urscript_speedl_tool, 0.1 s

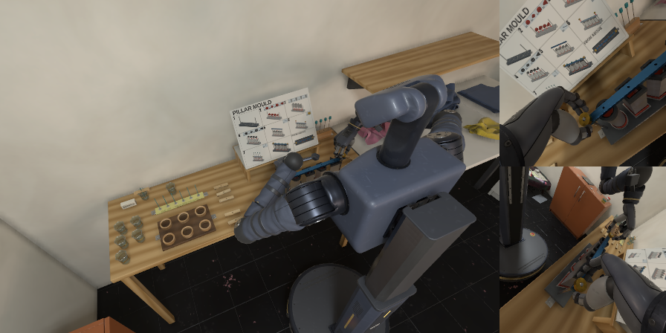R 379 943 943, 0 100 0, -82 0 -58, 28, tips 15 26 125, 24 69 126, 6 68 125, -10 41 61, -21 39 57. L 97 939 829, 1 100 1, 25 0 -97, 26, tips 15 -27 124, 24 -67 125, 6 -68 125, -10 -43 56, -22 -42 51. Base. Camera 1097, -6 72 69, 100 8 0

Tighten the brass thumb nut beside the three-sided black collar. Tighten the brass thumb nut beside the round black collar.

speedl(in_tool([-0.009, -0.009, 0.009, 0.00, -0.02, -1.93]), a=5) # right
rq_move(181) # right
set_thumb([0.000, 0.000, 0.000]) # right
set_index([0.000, 0.000, 0.000]) # right
set_middle([0.000, 0.000, 0.000]) # right
set_ring([0.000, 0.007, 0.009]) # right
set_little([0.000, 0.000, 0.000]) # right
speedl(in_tool([0.005, 0.008, -0.003, 0.03, -0.02, -0.40]), a=5) # left
rq_move(189) # left
set_thumb([0.000, 0.000, 0.000]) # left
set_index([0.000, 0.000, 0.000]) # left
set_middle([0.000, 0.000, 0.000]) # left
set_ring([0.000, 0.000, 0.000]) # left
set_little([0.000, 0.000, 0.000]) # left
set_base([0.000, 0.000, 0.00])
